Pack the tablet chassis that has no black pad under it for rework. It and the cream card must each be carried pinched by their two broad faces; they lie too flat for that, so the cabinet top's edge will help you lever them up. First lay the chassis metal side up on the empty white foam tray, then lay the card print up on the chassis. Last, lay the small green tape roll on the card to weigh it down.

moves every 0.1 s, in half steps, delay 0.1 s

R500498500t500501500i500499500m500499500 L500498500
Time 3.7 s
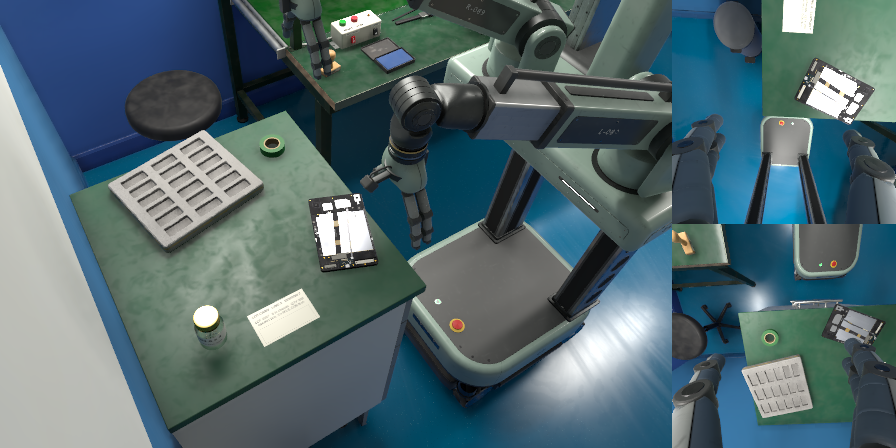C553 R487673490500600500552500414126t500425646i512574647m488574647e509622494 L530691402500600500448500586126t500575645i512426647m488426647e553637408

R501502492500504500500t500512500i500488500m500488500
R500506483497510501500
R499514466495520502500t500510499i500490499m500490499
R498520451493530502500t500507499i500490499m500490499
R497528442493538502500t500506500i500489500m500489500
R496534439492540504500t500506500i500488500m500488500
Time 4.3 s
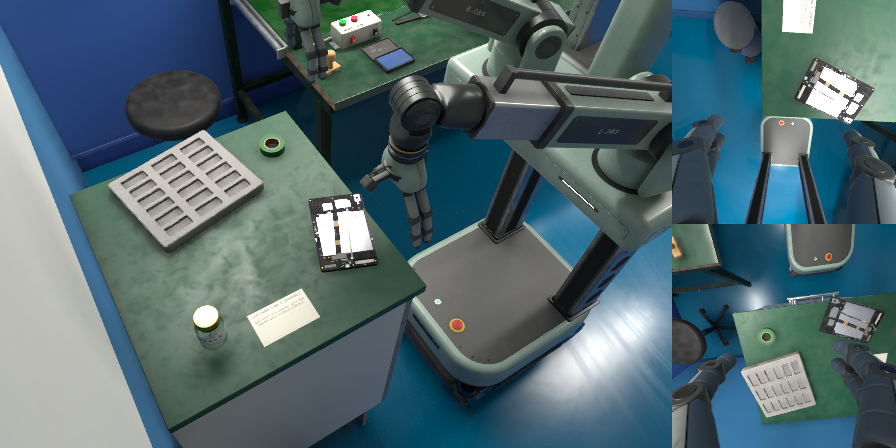C553 R486676484499600498541498409100t500440645i512557646m488557646e510625490 L530691402500600500448500586126t500575645i512426647m488426647e553637408

R497542444492540504500t500506500i500488500m500488500
R497550448490540503500t500507500i500488500m500488500
R498552453490542503500t500508500i500488500m500488500
R498554453490542503500t500509500i500488500m500488500
R500554453490540505500t500509500i500489500m500489500
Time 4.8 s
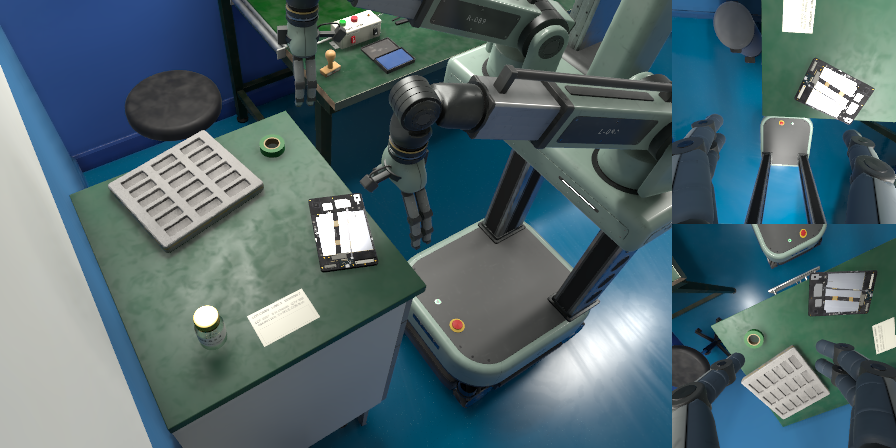C553 R485685473495600493512493401072t500450646i512539647m488539647e511634483 L530691402500600500448500586126t500575645i512426647m488426647e553637408

R500556453490540505500t500509500i500495500m500495500
R499554455492540504500t500509500i500496500m500496500
R497554454492540504500t500511500
R498554453492540504500t500503500i500496500m500496500
R498554453490542503500t500511498i500489498m500489498
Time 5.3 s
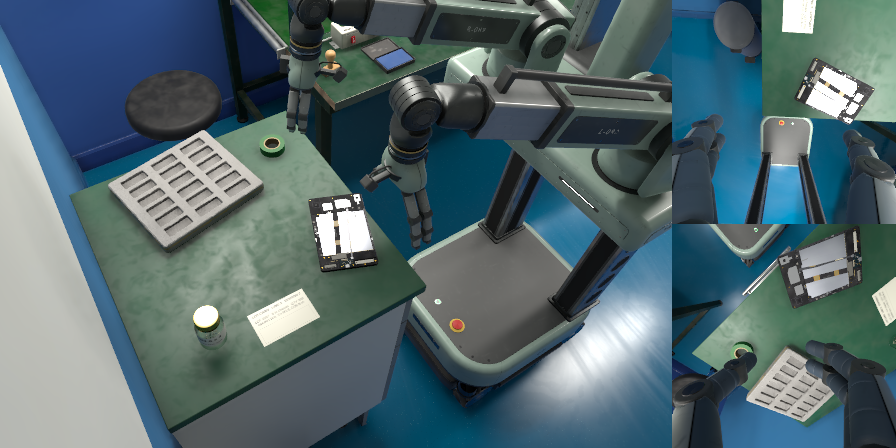C553 R485698463490599489482487402049t500464646i512531647m488531647e514644477 L530691402500600500448500586126t500575645i512426647m488426647e553637408

R500554453490542503500t500504499i500497499m500497499
R497554454490540503500t500513497i500493498m500493498
R499556455490540505500t500499501i500505501m500505501
R498556453490540505500
R500554453492540504500
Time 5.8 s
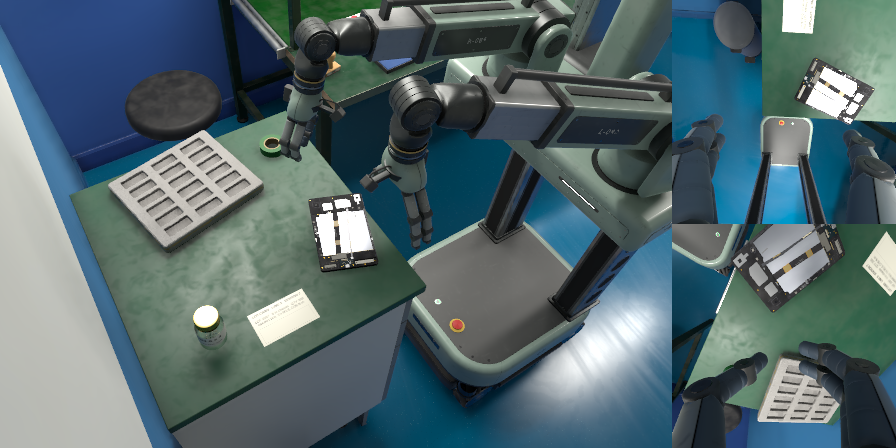C553 R484708454484598487457481412033t500474644i512524645m488524645e516653472 L530691402500600500448500586126t500575645i512426647m488426647e553637408

R498554453492540504500
R497554454492540504500
R498554453490542503500i500501500m500501500
R500554453490542503500
R500554453490542503500
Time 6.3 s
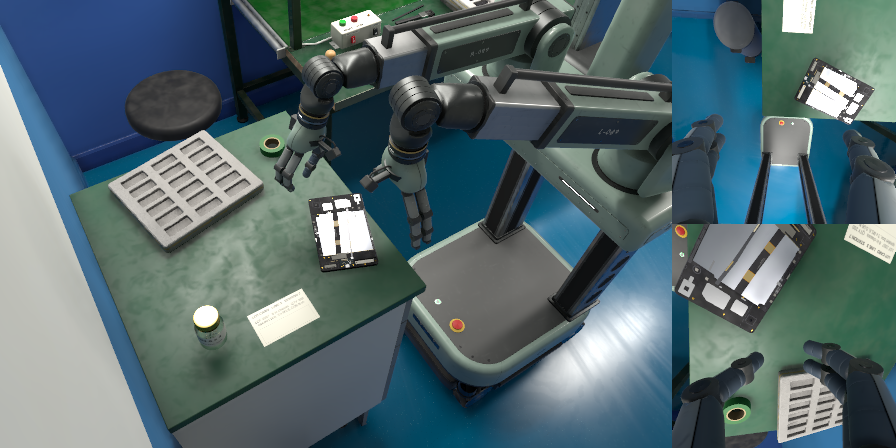C553 R483722443477596487431474432043t500469646i512529647m488529647e519665462 L530691402500600500448500586126t500575645i512426647m488426647e553637408

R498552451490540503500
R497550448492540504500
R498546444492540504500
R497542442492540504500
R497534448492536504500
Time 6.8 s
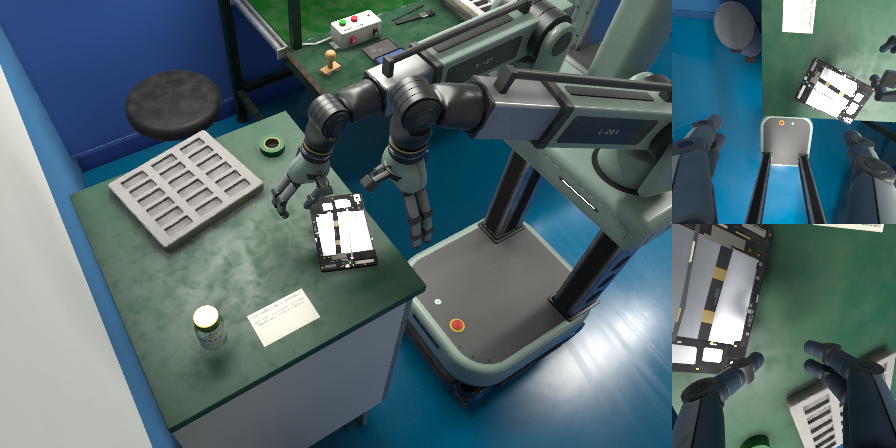C553 R482732433471595489416469454044t500469646i512530647m488530647e521672454 L530691402500600500448500586126t500575645i512426647m488426647e553637408

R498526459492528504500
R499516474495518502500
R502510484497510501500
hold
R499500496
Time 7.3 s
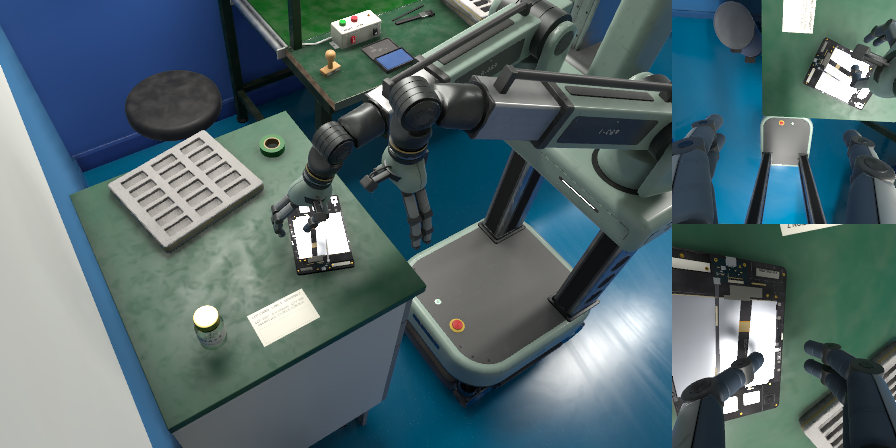C553 R482738425467594491410466473044t500469646i512530647m488530647e522678446 L530691402500600500448500586126t500575645i512426647m488426647e553637408

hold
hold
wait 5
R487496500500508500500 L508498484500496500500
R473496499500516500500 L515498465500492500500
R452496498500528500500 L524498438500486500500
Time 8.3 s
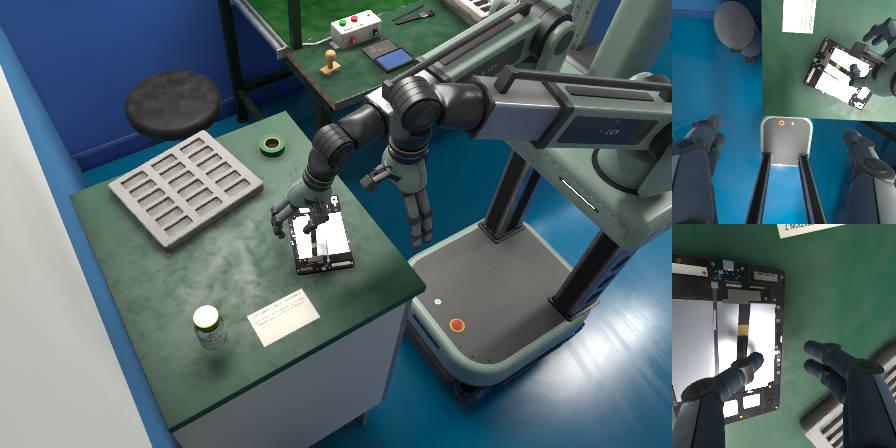C553 R481737424467594491409466475044t500469646i512530647m488530647e520678445 L530691400500600500448500585126t500575645i512426647m488426647e554637407

R439498498500536500500 L529500423500482500500
R444498497500534500500 L528500427500482500500
R456498499500526500500 L524500443500486500500
R473498499500516500500 L515498465500490500500
R483498500500510500500 L509498480
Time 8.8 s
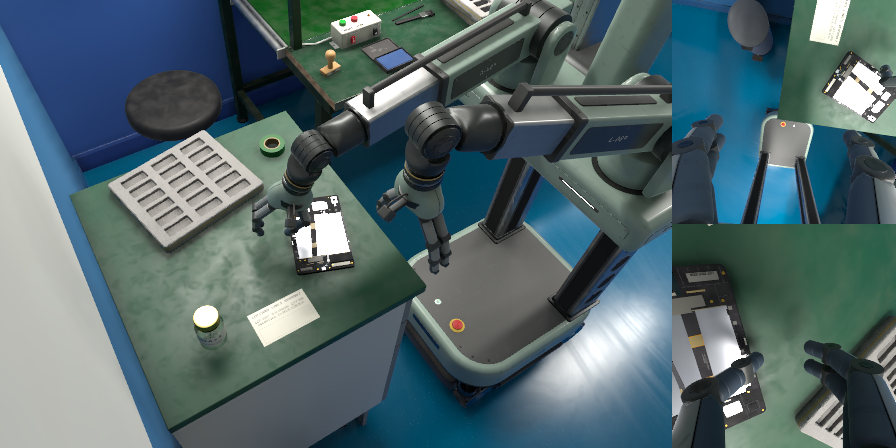C553 R471737424466594498406466494044t500469646i512530647m488530647e512678440 L535691388500600500439500579126t500575645i512426647m488426647e557637397

hold
L501498496
hold
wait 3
L502496501
hold
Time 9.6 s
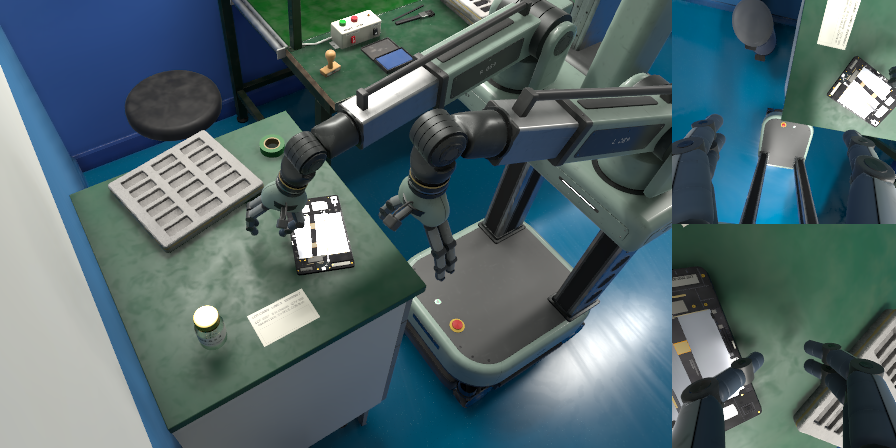C553 R469737424466594499406466498044t500469646i512530647m488530647e509678439 L536691385500600500437500578126t500575645i512426647m488426647e558637395

hold
hold
R500508500
R502516501
R506518502
R512514502
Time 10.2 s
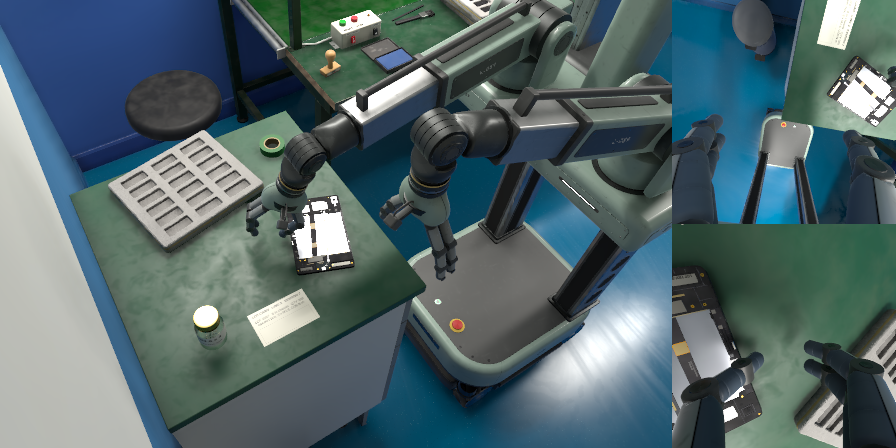C553 R469739424466594499406466498044t500469646i512530647m488530647e509679439 L536691385500600500437500578126t500575645i512426647m488426647e558637395

R526508505
R540502508
R552500510
R555498511
R557498512
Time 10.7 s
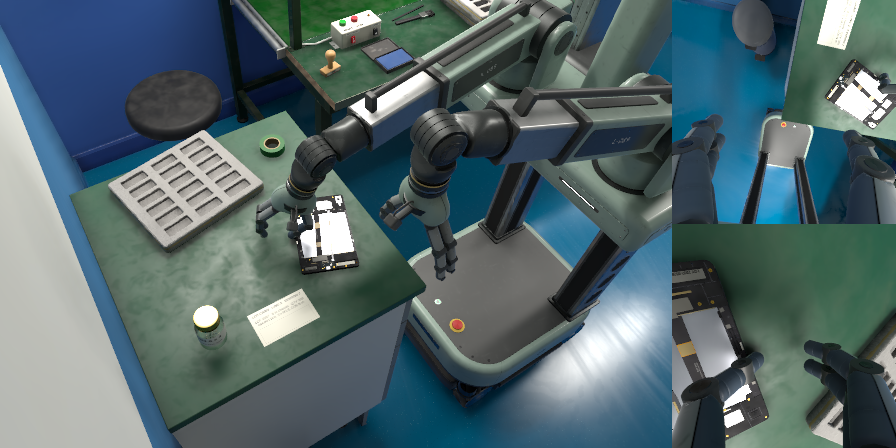C553 R474741425466594499406466498043t500469646i512530647m488530647e515680441 L536691385500600500437500578126t500575645i512426647m488426647e558637395

R555498511
R556500509
R556500509
R555498511
R555498511
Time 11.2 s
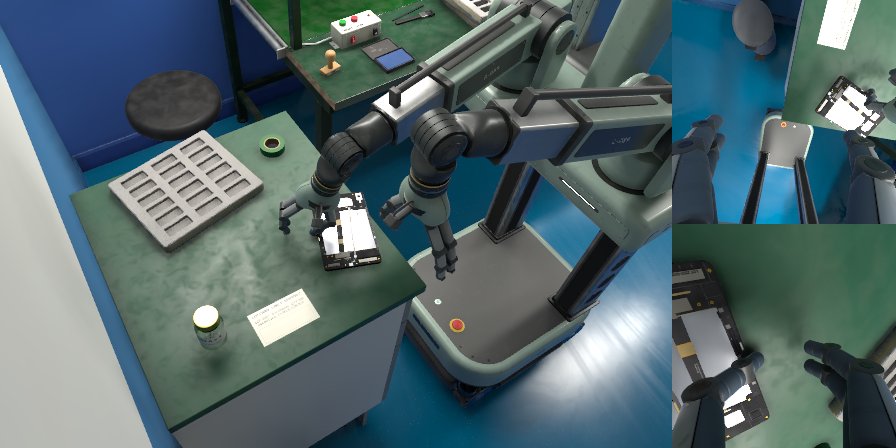C553 R487741428466594499406466498043t500469645i512530647m488530647e528680444 L536691385500600500437500578126t500575645i512426647m488426647e558637395

R555498511t500499500
R554498510
R543498509
R530496506
R512486502
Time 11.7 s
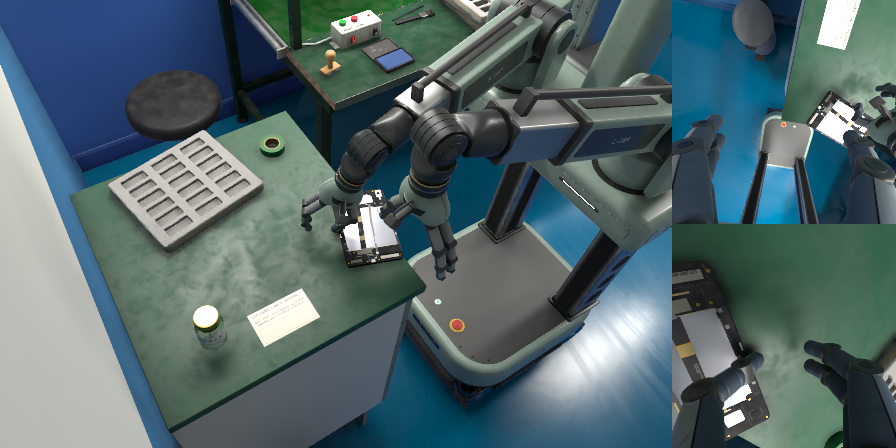C553 R498740430466594499406466498044t500469645i512530647m488530647e538680447 L536691385500600500437500578126t500575645i512426647m488426647e558637395

R504474499499502502500
R516468502503508510500
R537472504506518519500t500505500i500495500m500495500
R559480508509526529500
R573488511511530534500t500505500i500495500m500495500
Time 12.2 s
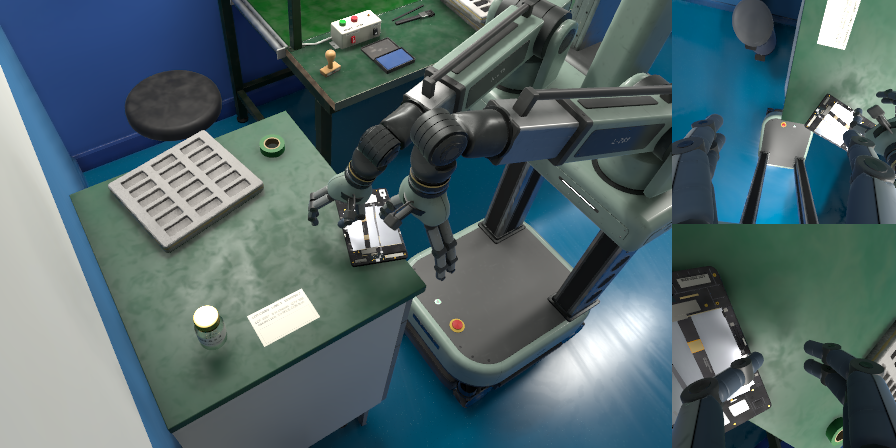C553 R501736430462592502408462501042t500469645i512529647m488529647e542677447 L536691385500600500437500578126t500575645i512426647m488426647e558637395

R583494512513532536500i500498500m500498500
R585496511513532536500t500510497i500493498m500493498
R585496511511534536500t500504499i500497499m500497499
R583496510511534536500t500510497i500492498m500492498
R583496512511534536500t500497501i500502501m500502501
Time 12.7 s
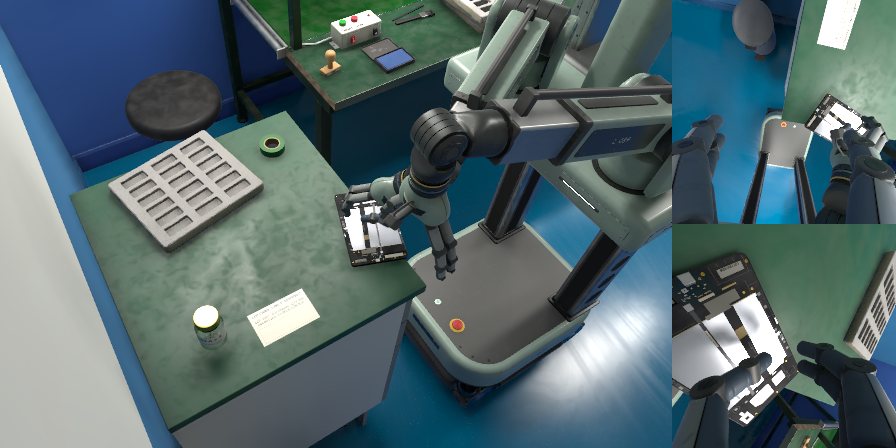C553 R518734433442579521423439517025t500479644i512521645m488521645e566682442 L536691385500600500437500578126t500575645i512426647m488426647e558637395

R583496510513534536500t500496502
R583498512513534536500
R583502510513532536500
R574524511511532534500
R562548509510528531500
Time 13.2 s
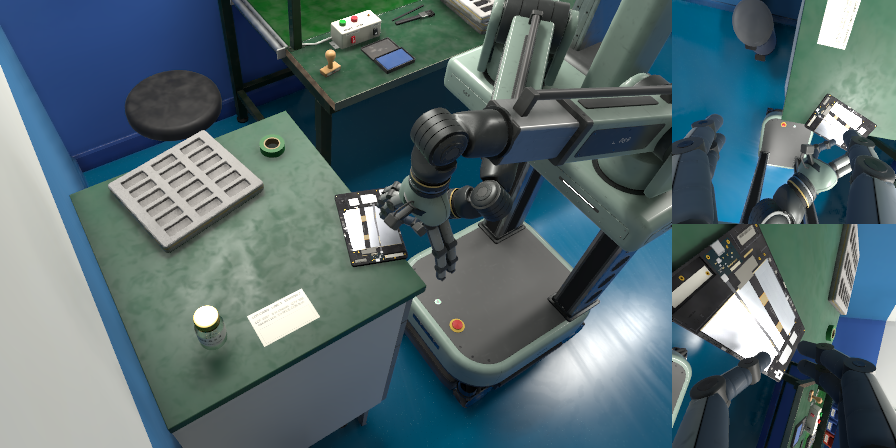C553 R537734436431557544450418527029t500476646i512523646m488523646e587694431 L537691385500600500437500578126t500575645i512426647m488426647e558637395

R537566504506520519500
R510568501503510510500
R482548498
R462526495
R452508492
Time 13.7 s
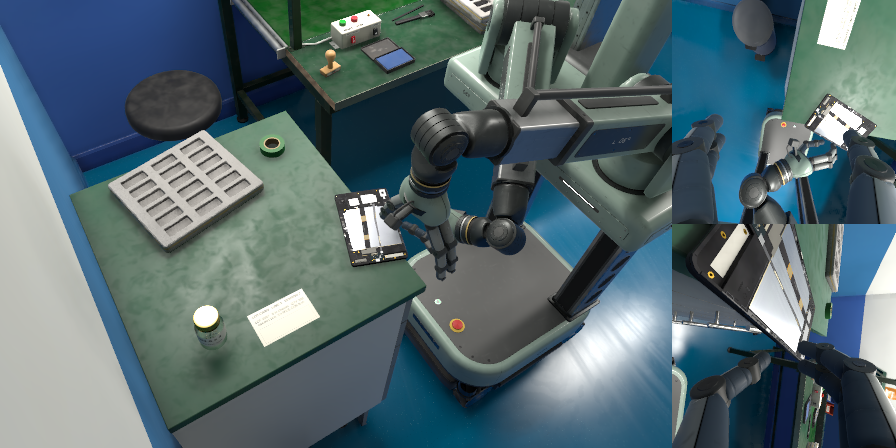C553 R542745437430547554463412528029t500476646i512523646m488523646e590706427 L537691385500600500437500578126t500575645i512426647m488426647e558637395

R450500491
R458498492
R470498494
R482498496
R488498498
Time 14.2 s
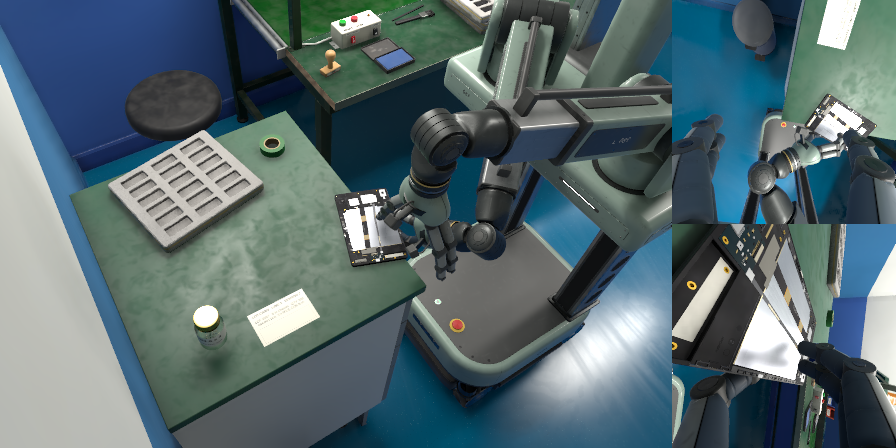C553 R533746435430547554463412529029t500476646i512523646m488523646e582707424 L536691385500600500437500578126t500575645i512426647m488426647e558637395

hold
R496498501
hold
hold
Rt500505500i500496500m500496500
hold
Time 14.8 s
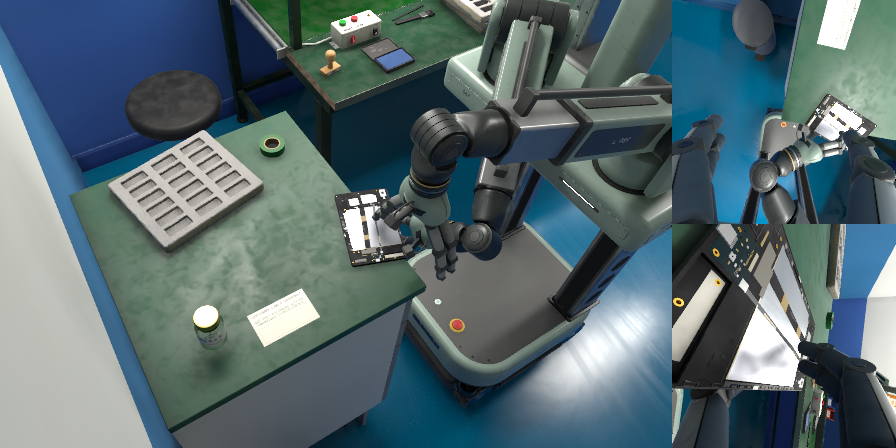C553 R532746435430547554463412529029t500476646i512523646m488523646e581707424 L536691385500600500437500578126t500575645i512426647m488426647e558637395

Rt500505500i500496500m500496500
Rt500505500i500496500m500496500
Rt500505500i500496500m500496500
Rt500505500i500496500m500496500
Rt500505500i500496500m500496500
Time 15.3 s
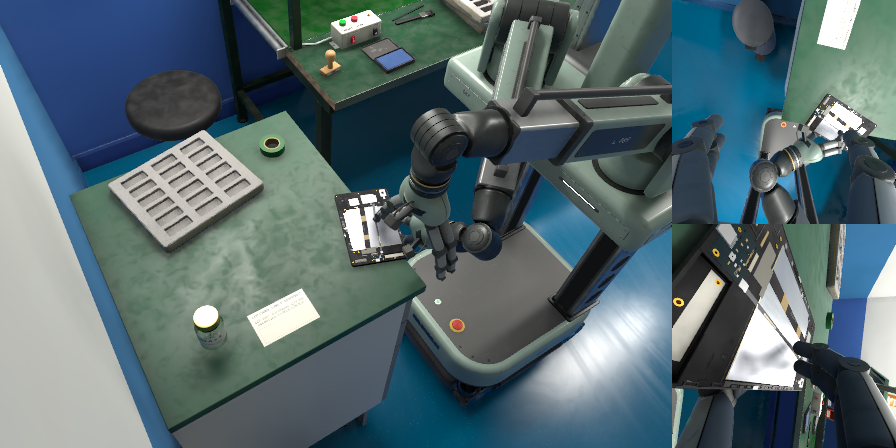C553 R532746435430547554463412529016t500484646i512517646m488517646e581707424 L536691385500600500437500578126t500575645i512426647m488426647e558637395

Rt500500499i500496500m500496500
Ri500496500m500496500
Rt500498500i500496500m500496500
Ri500496500m500496500
Rt500504499i500498499m500498499
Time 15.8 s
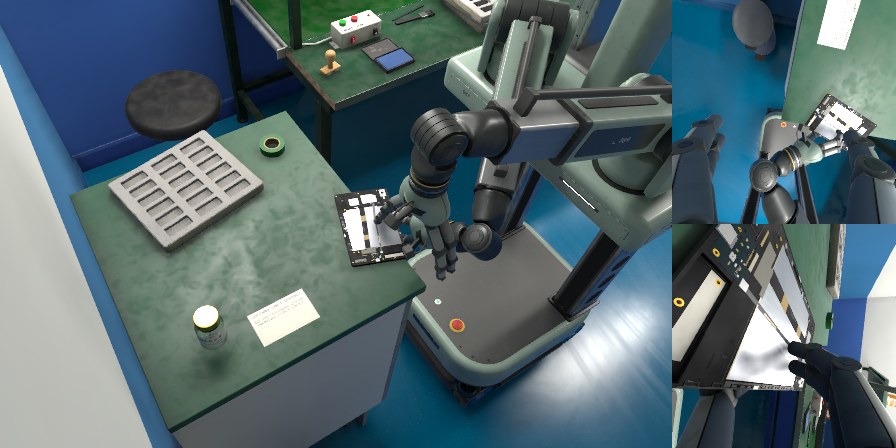C553 R532746435430547554463412529010t500484646i512511647m488511647e581707424 L537691385500600500437500578126t500575645i512426647m488426647e558637395

Rt500515494i500491496m500491496
Rt500523488i500484492m500484492
R497492501t500524487i500482491m500482491
R497482501i500481491m500481491
R494466504
R491448507m500481491
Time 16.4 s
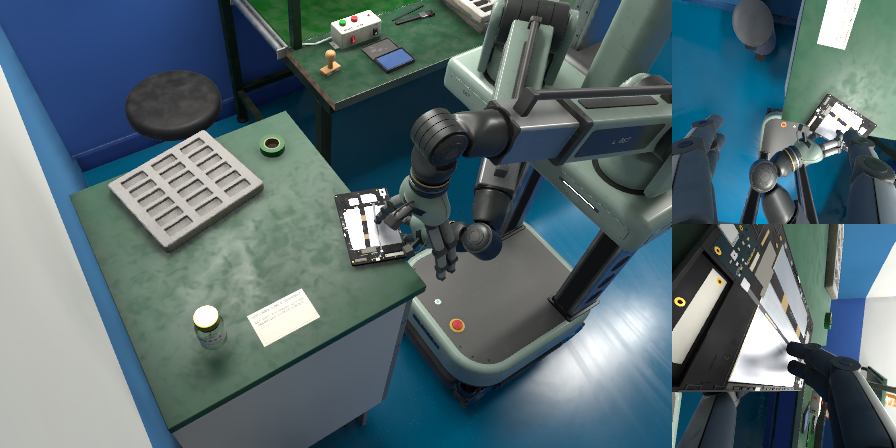C553 R531744435430547554463411528004t500489644i512510646m488510646e581705424 L537691385500600500437500578126t500575645i512426647m488426647e558637395

R488436511
R488428511
R488428511
R488426511
R488436509t500518491i500481490m500480490
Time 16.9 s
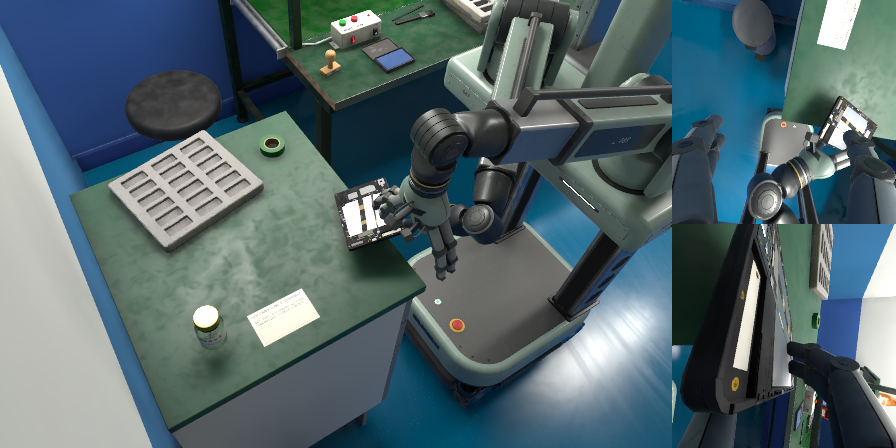C553 R529731437430547554462412529001t500492642i512510646m488510646e579693427 L536691385500600500437500578126t500575645i512426647m488426647e558637395

R491450507
R494466504
R497478503t500516493i500480490m500479489
R497486501
hold
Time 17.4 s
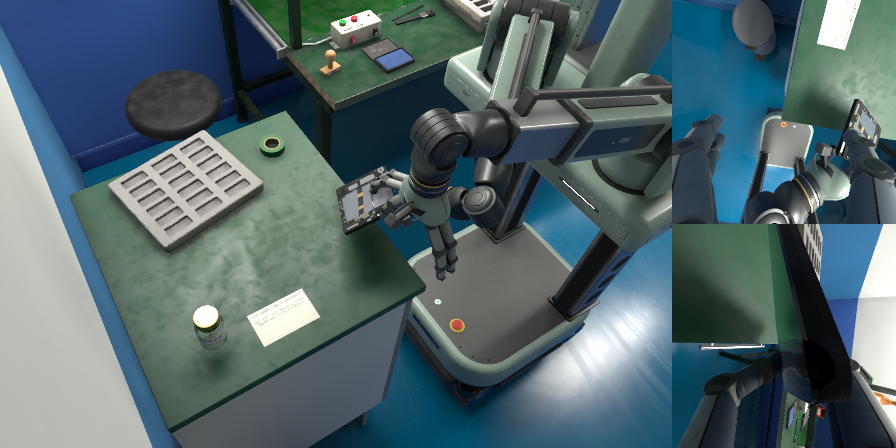C553 R527722438430547554462412529001t500492642i512510646m488511646e578688429 L536691385500600500437500578126t500575645i512426647m488426647e558637395

hold
hold
R482492504501496503500
R458486511503492503500
R426478518505486504500t500515493i500479489m500478489
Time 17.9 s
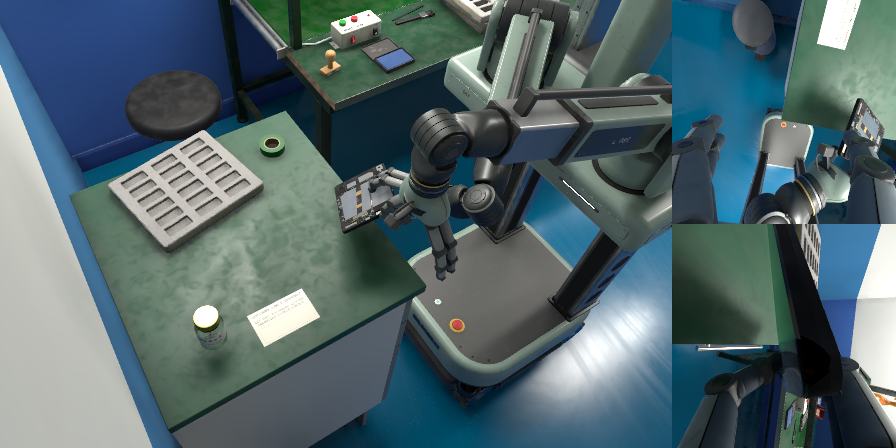C553 R526721438429547553463412528001t500492642i512510646m488511646e578687429 L536691385500600500437500578126t500575645i512426647m488426647e558637395

R402478525508482503500
R386482530509480503500
R381490532511478506500
R379496531511478506500
R377498531509478505500
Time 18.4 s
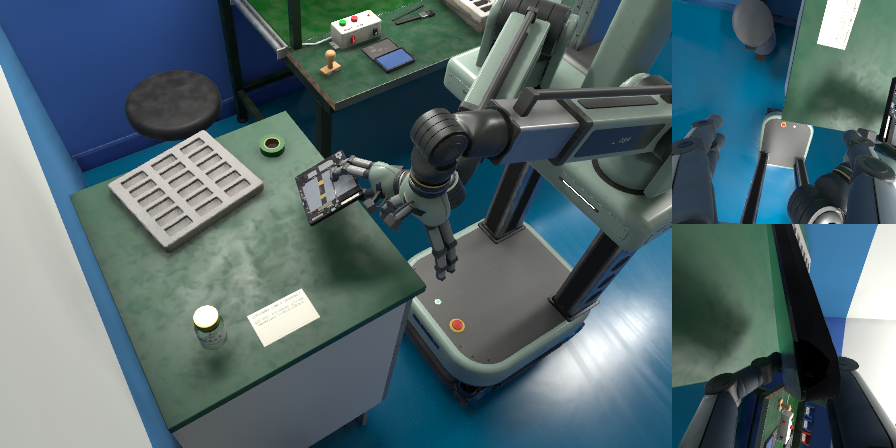C553 R501718444421541545462409516001t500492643i512510646m488510646e563687438 L536691385500600500437500578126t500575645i512426647m488426647e558637395

R377498531509478505500
R376500533509476505500
R376500533509476505500
R376500533509476505500
R377498531509478505500t500515493i500479488m500478487
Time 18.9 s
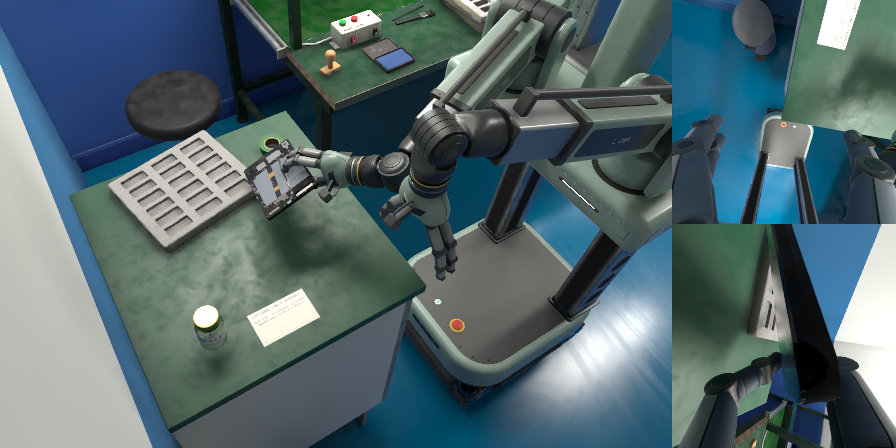C553 R478718450414537536463407505001t500492643i512510646m488510646e549689446 L536691385500600500437500578126t500575645i512426647m488426647e558637395

R377500531509478505500
R377498531509478505500
R377498531511476506500
R376498533511476506500
R377502531509476505500
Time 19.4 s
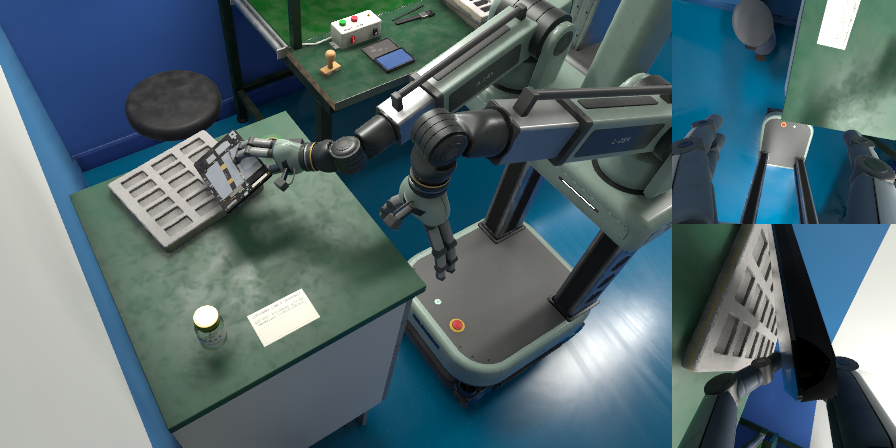C553 R449718457408531522466406491001t500492643i512510646m488510646e525693457 L536691385500600500437500578126t500575645i512426647m488426647e558637395

R379510531509478505500
R383518531509478505500t500514494
R400524524508482503500
R423526520506484502500
R456528510
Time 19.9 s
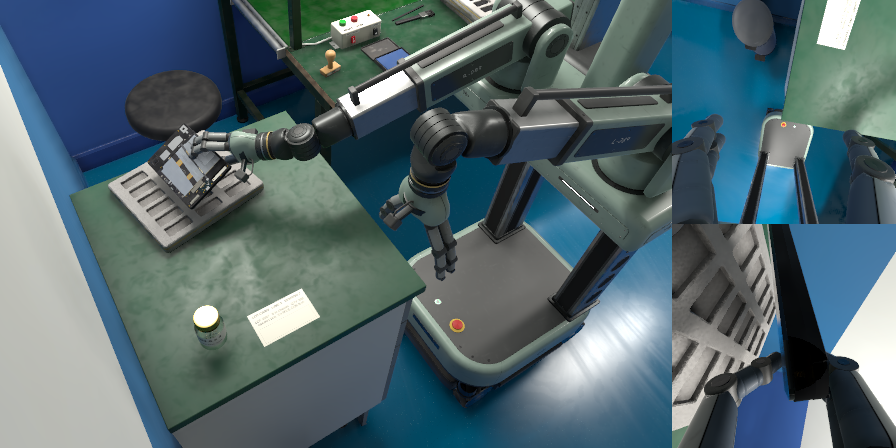C553 R425722463405528511471406481001t500492643i512509646m488510646e506698466 L536691385500600500437500578126t500575645i512426647m488426647e558637395

R481530506
R496526501
R497518501t500511495i500483491m500483491
R497510501497508490500t500504499i500494498m500494498
R496504501495516479500t500499500i500501500m500501500
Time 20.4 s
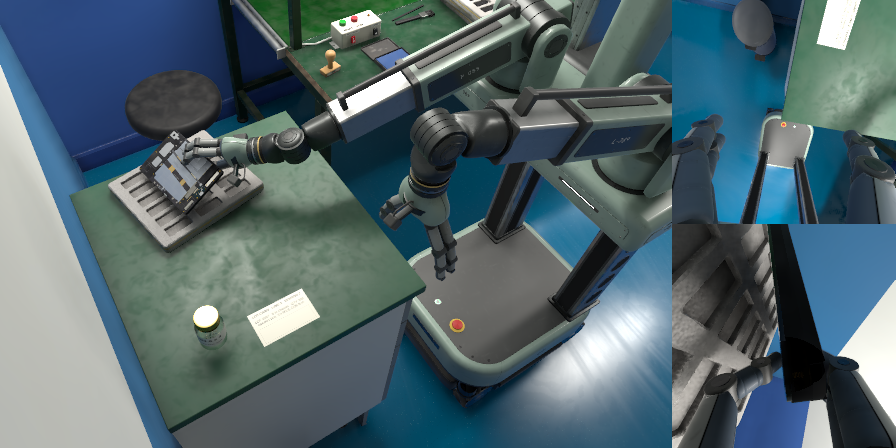C553 R423727464405528510470407481002t500491643i512510646m488511646e503702468 L536691385500600500437500578126t500575645i512426647m488426647e558637395

R497506501492522469500t500497500i500503500m500503500
R499510504490524467500t500500499i500500499m500499499
R500514506490524467500t500500499i500502500m500501499
R499510508490524467500t500495500i500508500m500506500
R497504509490524467500t500483501i500516500m500516500
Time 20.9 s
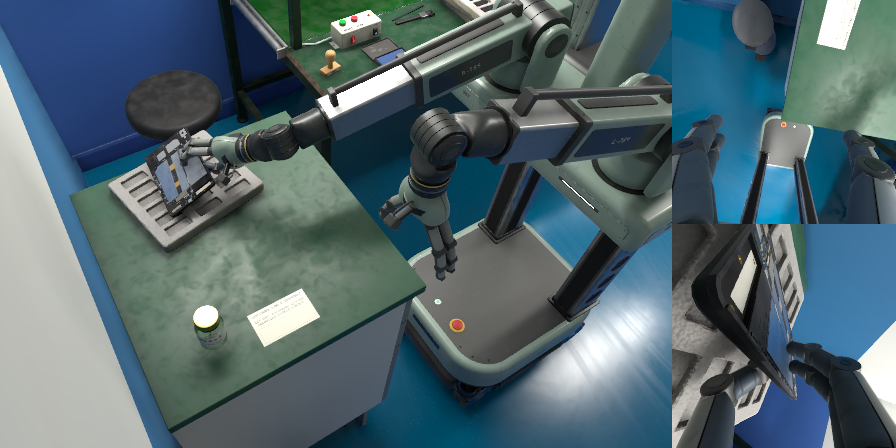C553 R422730466416550522448415493009t500487643i512513646m488514646e496694462 L536691385500600500437500578126t500575645i512426647m488426647e558637395

R494496511490524467500t500487501i500508500m500507500
R493492514491524465500t500478500i500515500m500514500
R492490516491524465500t500485500i500507500m500506500
R491492520491524465500t500479499i500514500m500514500
R493496521492522469500i500509500m500509500
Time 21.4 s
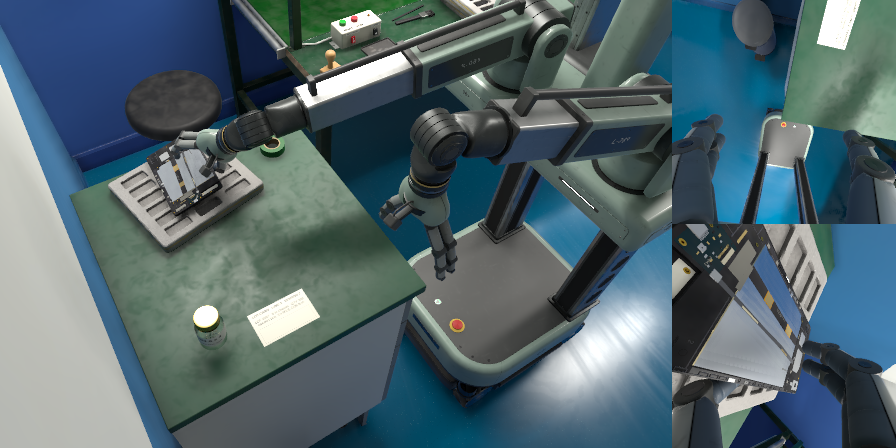C553 R421730469436570531429431510054t500459645i512530646m488530647e483684459 L536691385500600500437500578126t500575645i512426647m488426647e558637395

R501496522495516479500t500483499i500513500m500513500
R510498519
R519498519499504496500
R521500520t500496500
R516502516t500498501
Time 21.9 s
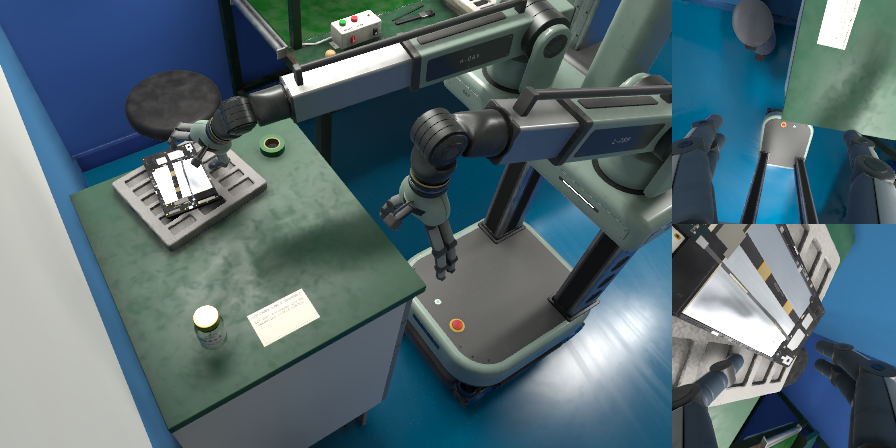C553 R423729473446577534423438517079t500447644i512543646m488542647e480680461 L536691385500600500437500578126t500575645i512426647m488426647e558637395

R511502512t500500501
Rt500502501
Rt500502501
Rt500503501
Rt500503501
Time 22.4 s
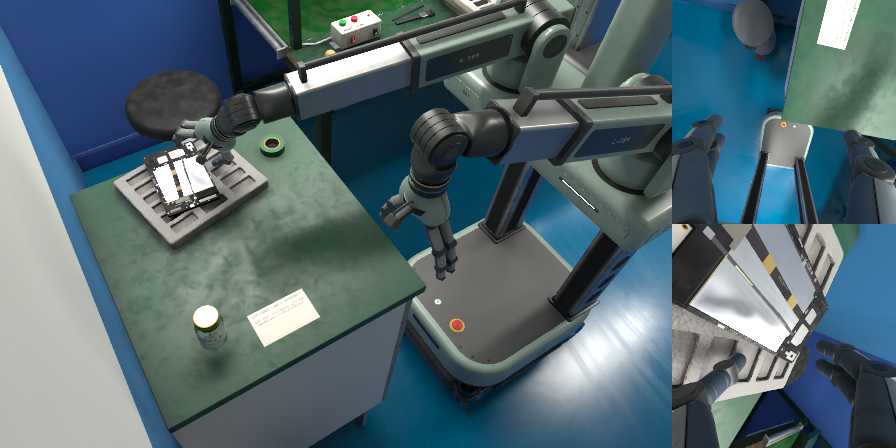C553 R425730474446577534423438517075t500450645i512543646m488543646e481680463 L536691385500600500437500578126t500575645i512426647m488426647e558637395

Rt500503500
Rt500503500
R505492493500498500500t500512500i500488500m500488500 L508498490500496500500
R512482477498494499500t500512500 L522498474500492500500
R526478452497488497500t500512500i500489500m500489500 L545498450500484500500
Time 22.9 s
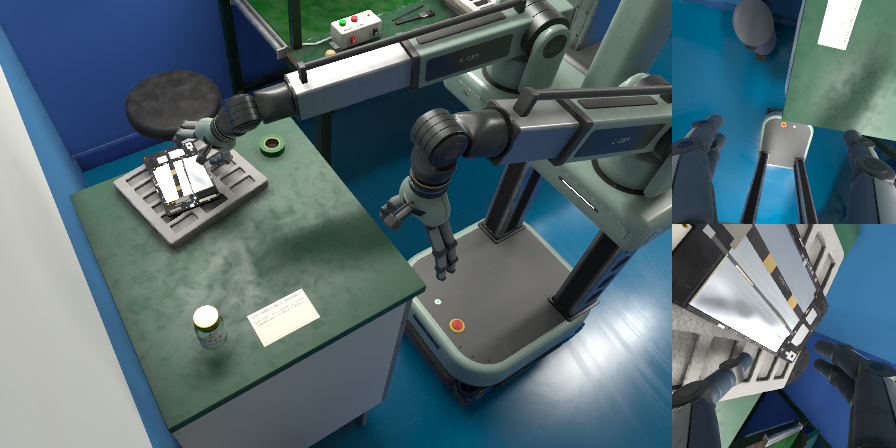C553 R425729473445577533423438516057t500461646i512535646m488535647e482680462 L537691384500600500436500577126t500575645i512426647m488426647e559637394

R540482423495482496500t500505500i500495500 L566500426500478500500
R550492401495478496500t500505500 L581500408500472500500
R556500390493478495500t500505499i500496500m500496500 L588498400500470500500
R557506387494478494500t500501500i500499500m500499500 L592498397498468499500
R557506387494478494500t500501500 L591498398498468499500
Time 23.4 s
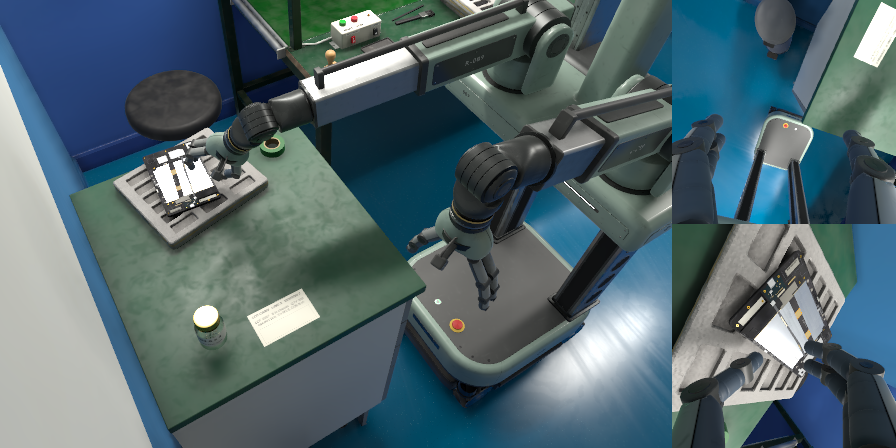C553 R433728456444579523420441508043t500469645i512529646m488529647e489677454 L551691367500600501424499565126t500575645i512426647m488426647e570637382

R557508387494476494500i500501500m500501500 L591500398498468499500
R557508387492476493500 L591498398500470500500
R558508385492476493500 L592498397500470500500
R558508385492476493500 L592498397499470497500
R558506385494476494500 L581498408499472497500
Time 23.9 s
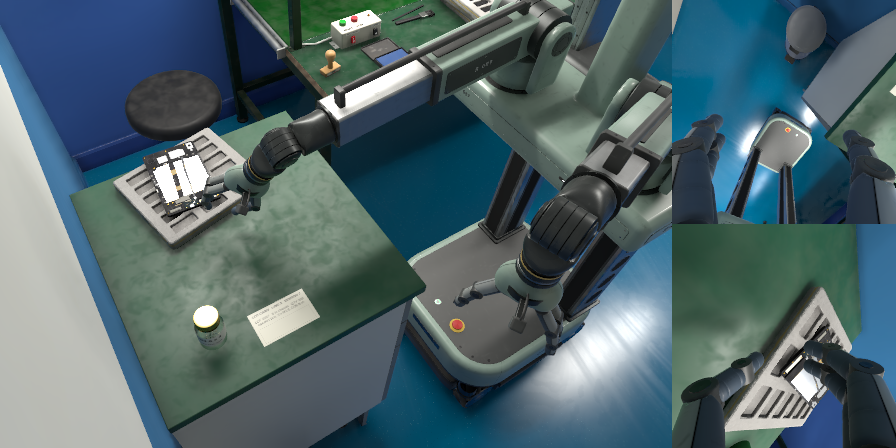C553 R447730429445583509416445496043t500469646i512530646m488529647e501677438 L573691343499600501410499543126t500575645i512426647m488426647e588637361

R557508387494476494500 L564498427498476499500
R556508388493476495500 L543498451498484499500
R556508388491478495500 L525498473
R556510388492478493500 L513498488500496500500
R556516388492476493500 L506498496500498500500
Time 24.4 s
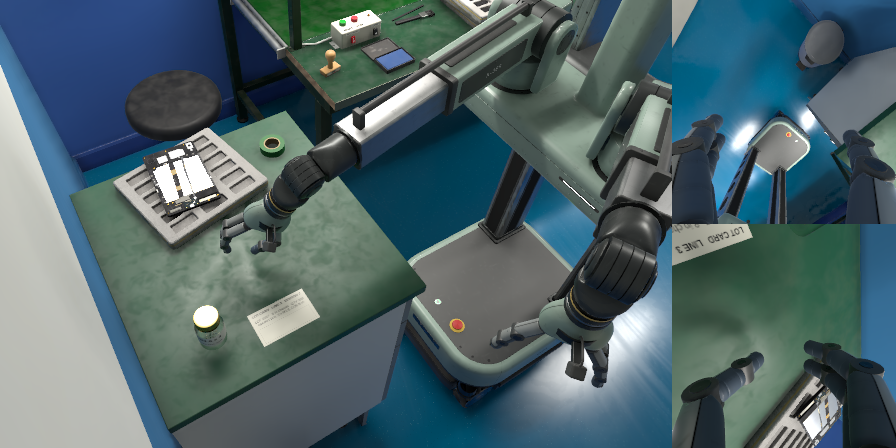C553 R459732404448585495416448485043t500469646i512530646m488529647e509678423 L582691332500600500406500533126t500575645i512426647m488426647e595637352

R550522401494478494500
R538522422495482496500
R525516447497488497500
R514508471
R507504486
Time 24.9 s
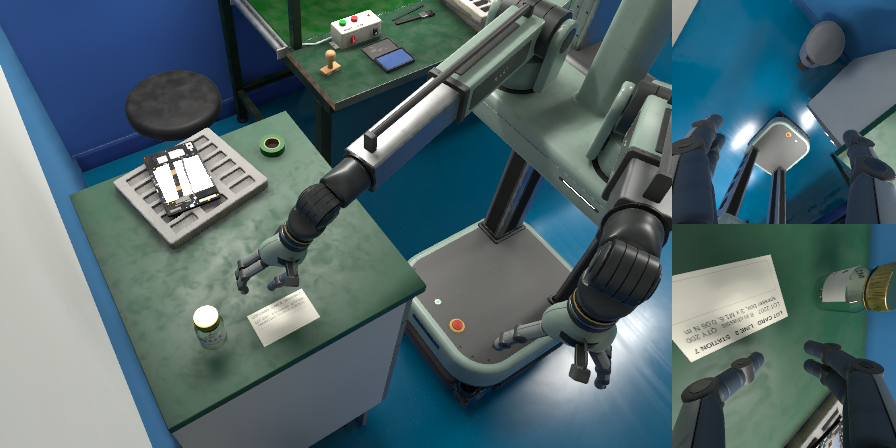C553 R466736388452587487417450476043t500469646i512530646m488529647e513681414 L582691332500600500405500532126t500575645i512426647m488426647e595637352

L499498502
hold
hold
R500510500
R503520499
R503524497
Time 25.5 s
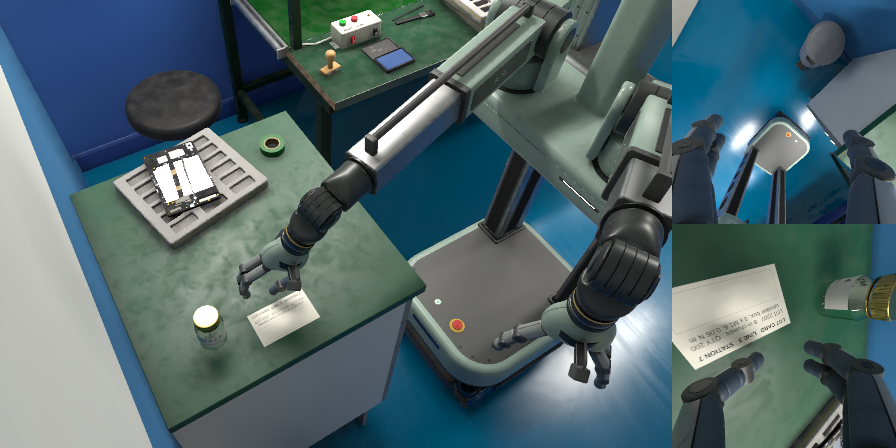C553 R467737387452587487417450476043t500469646i512530646m488529647e513681413 L582691332500600500405500532126t500575645i512426647m488426647e595637352

R506520494
R513510481
R523504466
R529502455t500498500
R533500450
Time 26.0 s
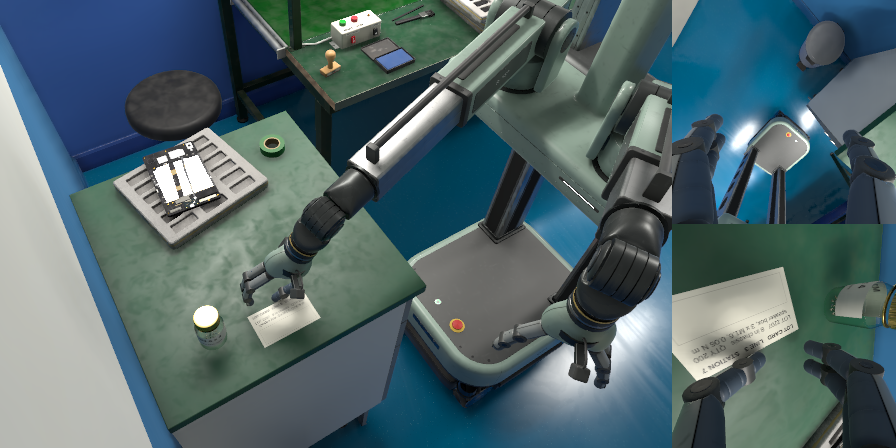C553 R469740383452587487417450476041t500471645i512530646m488529647e516684409 L582691332500600500405500532126t500575645i512426647m488426647e595637352

R531500449t500496501
R531500449
R531500449t500495501
R532500452t500495501
R527500461
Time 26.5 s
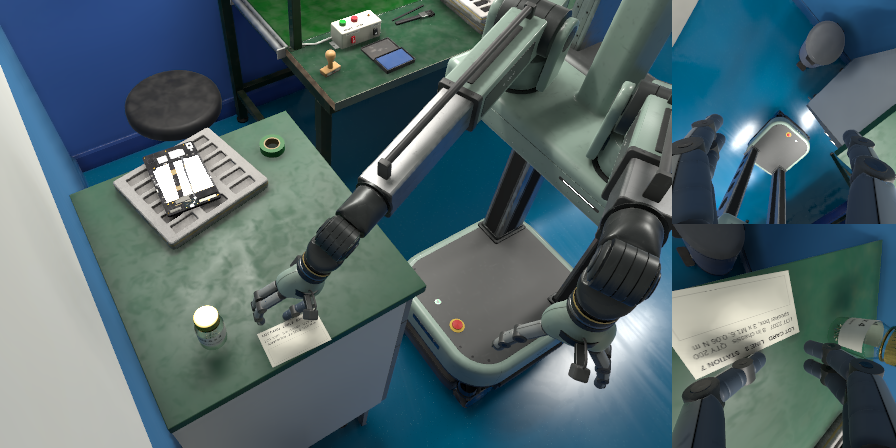C553 R475740374452587487417450476041t500471645i512530646m488529647e520684402 L582691332500600500405500532126t500575645i512426647m488426647e595637352

R518498472t500494501
R507486486
R503472492499500502500
R509468486498506512500t500496501
R522470474496510524500t500506500i500494500m500494500
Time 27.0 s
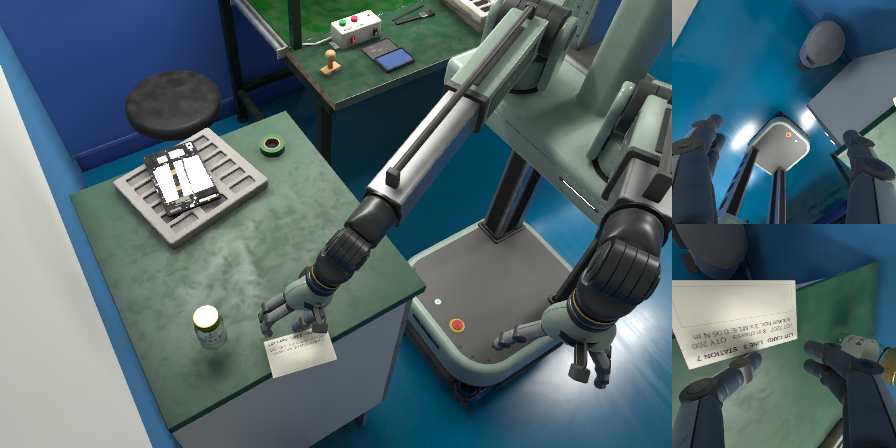C553 R478738368452586487417450476047t500466646i512530646m488529647e523682396 L582691332500600500405500532126t500575645i512426647m488426647e595637352

R546484465492514533500t500512500i500489500m500490500
R567494466493516538500t500513499i500494500m500495500
R583502470493518538500t500506499i500495500m500495500
R587504469493518538500i500499500m500499500
R587506469493518538500t500506498i500495499m500494499
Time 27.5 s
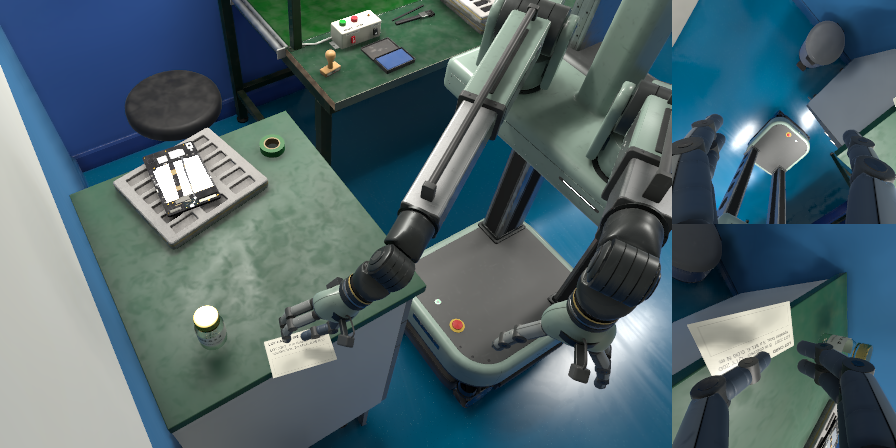C553 R489735361431572490429430487027t500477645i512521647m488522647e546689389 L582691332500600500405500532126t500575645i512426647m488426647e595637352

R583510468495518538500t500503500i500498500m500498500
R570524465495518538500t500506498i500495498m500495498
R550540460494516536500t500498501i500501500m500501500
R525556473495512526500t500504499i500496499m500495499
R505562491t500498501i500502501m500502501
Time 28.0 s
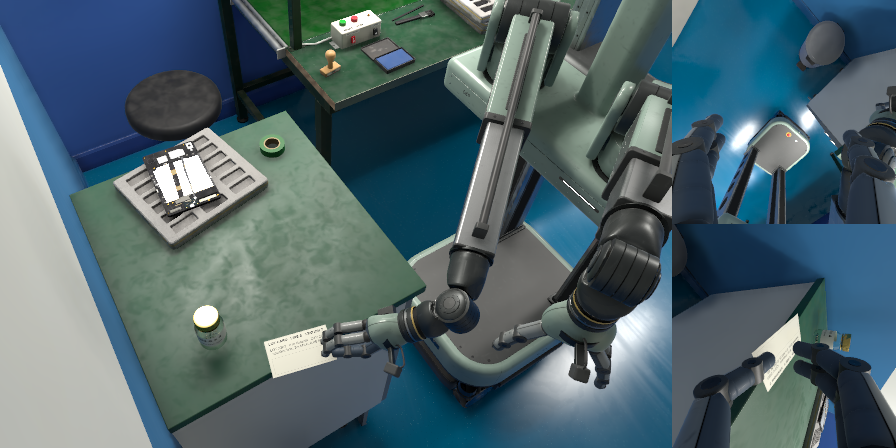C553 R503739355415552497448415497019t500482644i512517645m488518646e563701380 L582691332500600500405500532126t500575645i512426647m488426647e595637352

R486546523t500503499i500498500m500498500
R475524542t500498501i500502501m500502501
R474506544t500498501
R482498532
R490496518m500501500
